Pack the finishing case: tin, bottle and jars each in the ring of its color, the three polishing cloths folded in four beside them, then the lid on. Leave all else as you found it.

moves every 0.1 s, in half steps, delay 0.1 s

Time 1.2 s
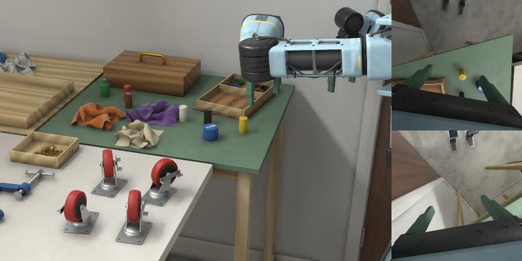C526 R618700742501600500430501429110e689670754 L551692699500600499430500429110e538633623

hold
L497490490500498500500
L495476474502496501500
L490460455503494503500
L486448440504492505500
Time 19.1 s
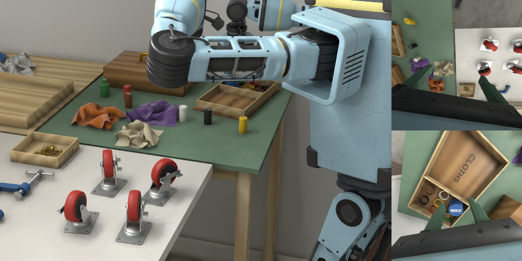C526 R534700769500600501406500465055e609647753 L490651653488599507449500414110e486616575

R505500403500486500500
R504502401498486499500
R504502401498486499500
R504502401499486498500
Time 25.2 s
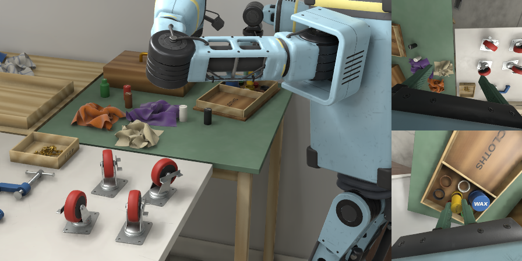C526 R548707783500600501404500472023e622649760 L489651653488599507449500414110e486616575

R496512499
R498520499
R500524500
R500520500
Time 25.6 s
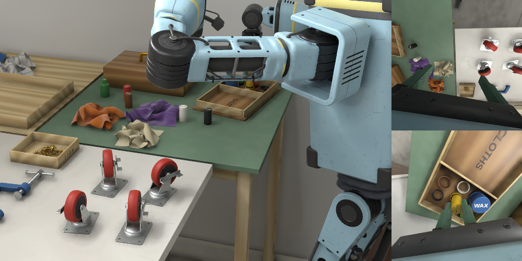C526 R548710782500600500404500472023e621650759 L489651653488599507449500414110e486616575

R498514501
hold
hold
hold
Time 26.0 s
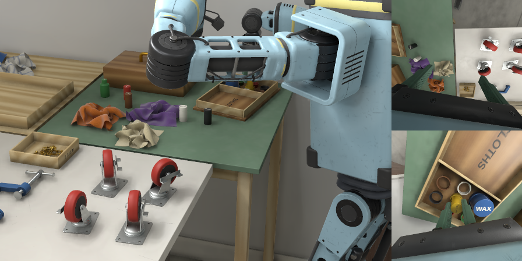C526 R548713783500600501404500472023e620651758 L490651653488599507449500414110e486616575

R499504498498500501515
R499504498498500501509
hold
hold
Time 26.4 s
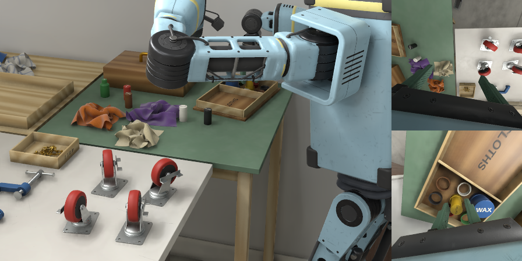C526 R548713782500600500404500472032e620651758 L489651653489599507449500414110e486616575

hold
hold
hold
R501478502
R499456498
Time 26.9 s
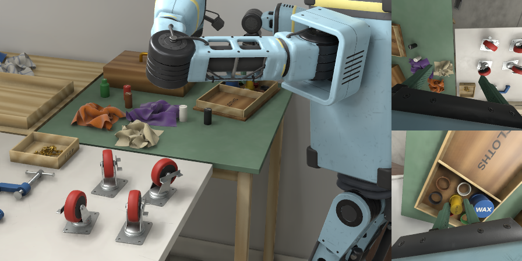C526 R548713782500600500404500472032e620651758 L489651653488599507449500414110e486616575

R491440484500498500500
R483440467500494500503e493474506
R469462446500488500500e481482497
R458488429500484500500
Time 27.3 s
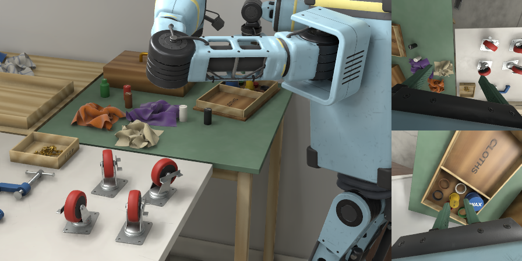C526 R546701779499600500405500470035e620647760 L490651653488599507449500414110e486616575

R454502421499482498500
R454500421500484500504
R454498421500484500500
R456500421500482500500
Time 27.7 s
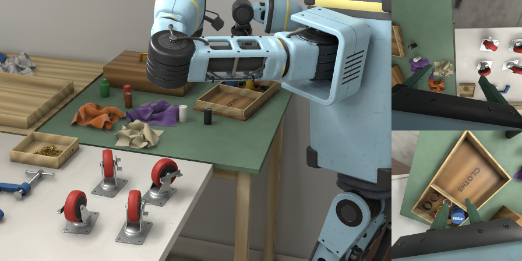C526 R536700763500600500409500458039e613647756 L489651653488599507449500414110e486616575

R456500421500482500500
R454500421500484500504
R454500423500484500500e453492463
R454500423500482500500
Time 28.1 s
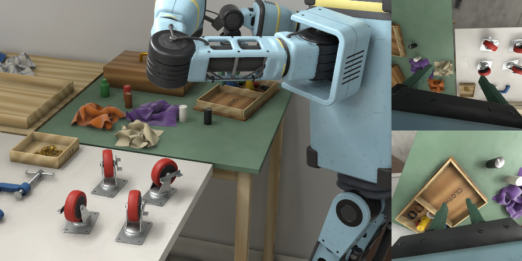C526 R526700745500600500415500447043e603648748 L489651653488599507449500414110e486616575

R454500421500482500500
R454502421500484500504
R454506423501484502500
R458512429501484502500
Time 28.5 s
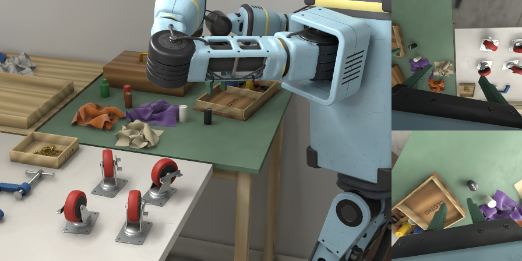C526 R516700728500600500423500436047e592646737 L489651653488599507449500414110e486616575

R475524455500490500500
R491532484
R498522499
R500506500
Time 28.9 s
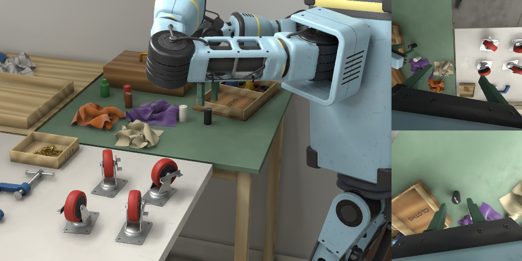C526 R510705717500600500428500430047e586647728 L489651653488599507449500414110e486616575

hold
hold
R500510500
R501520502
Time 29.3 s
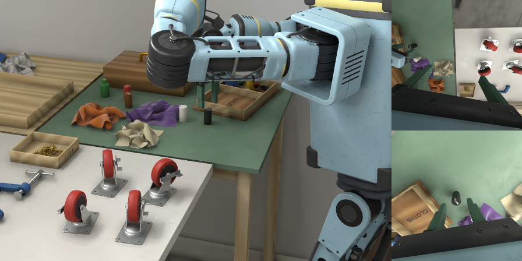C526 R510706717500600500428500430047e586648728 L489651653488599507449500414110e486616575

R500530500
R500534500
R500528500
R501520502
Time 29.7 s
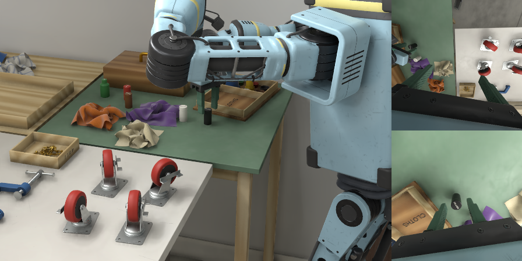C526 R510712717500600500428500430047e586650726 L489651653488599507449500414110e486616575

hold
R500504500
hold
hold
R501500502500500500468
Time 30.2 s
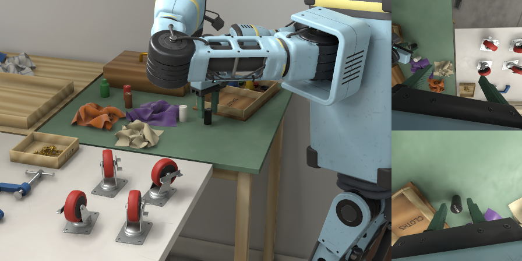C526 R510714717500600500428500430047e586651725 L489651653488599507449500414110e486616575

hold
hold
hold
hold
hold
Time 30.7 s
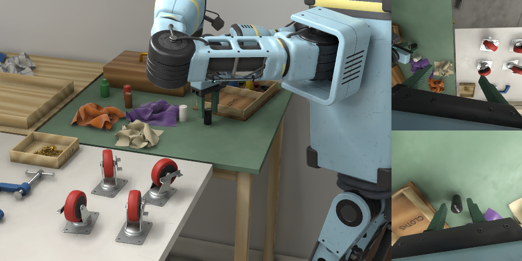C526 R510714718500600500428500430047e586651726 L489651653488599507449500414110e486616575

hold
hold
hold
hold
R500478500
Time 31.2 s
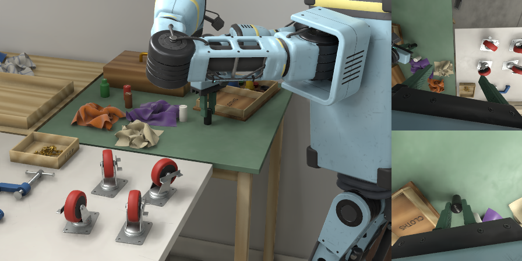C526 R510714718500600500428500430024e586651726 L489651653488599507449500414110e486616575

R502452499e501476518
R505430503
R512422513500502500500
R531442537500506500500
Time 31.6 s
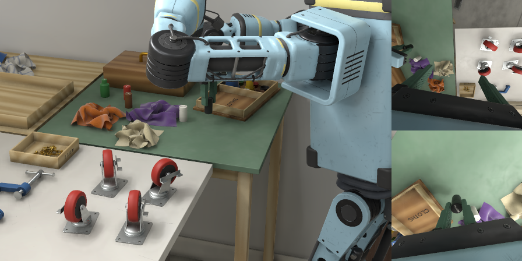C526 R511703718499600500428500430024e587647729 L489651653488599507449500414110e486616575

R547470560499508498500
R557492572498510499500
R559498573498510501500e559506563
R559500573500510500500
